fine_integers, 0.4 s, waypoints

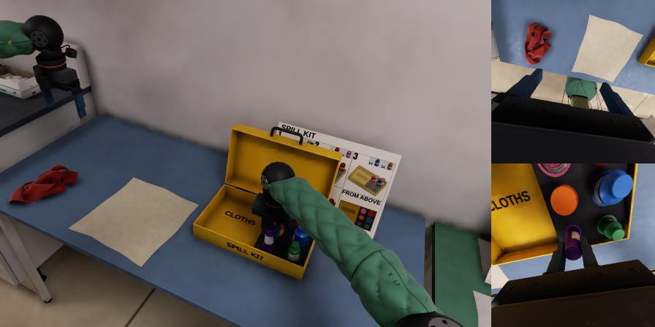R 737 -347 870, 0 -1 -100, -1 -100 1, 27. L 678 296 1136, 0 0 -100, 0 -100 0, 110. Base. Camera 84 -507 1634, 74 29 -61, 40 -91 6
73699,-34726,86993,31347,-139,-20,2716,67843,29556,113632,-31403,-17,28,11000,0,0,0

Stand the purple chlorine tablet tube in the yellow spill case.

73711,-34668,83871,31391,-140,74,3816,67867,29569,113609,-31408,-17,31,11000,-2,1,0
